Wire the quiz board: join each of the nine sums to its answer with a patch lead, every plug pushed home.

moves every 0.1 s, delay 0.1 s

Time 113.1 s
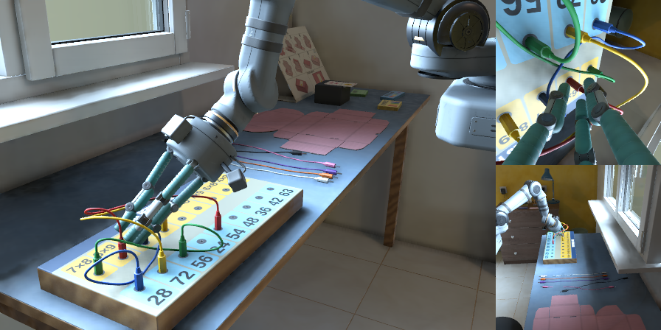C520 R457589415439567457527467410024e522485451

R516453511503500495500
R514448508504498493500
R512451509503497494500
R514458521501494497500
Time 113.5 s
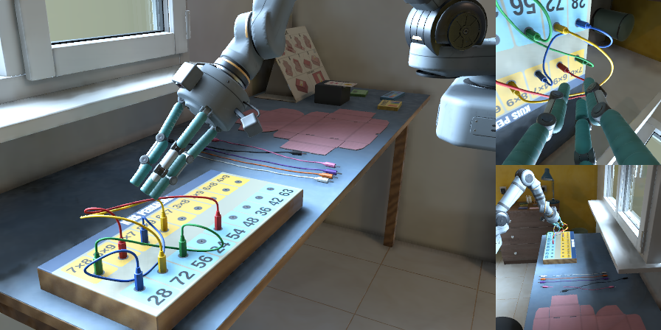C520 R464569419444572459526469409024e534468456

R521467533498490499500
R529487547494485501500
R535505554491481502500
R535515556490478501500
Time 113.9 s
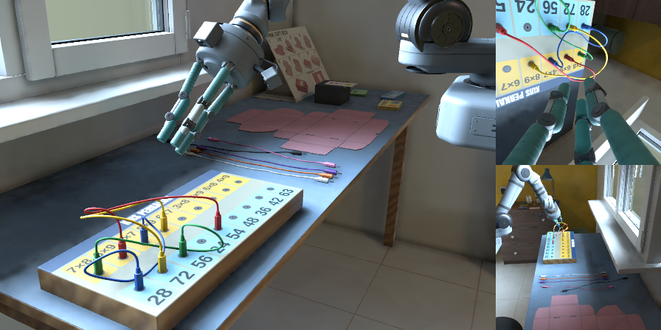C520 R474559435452570448541465416024e543458474

R536519556491475498500
R537520556494474495500
R537520557497475492500
R537520557501476489500
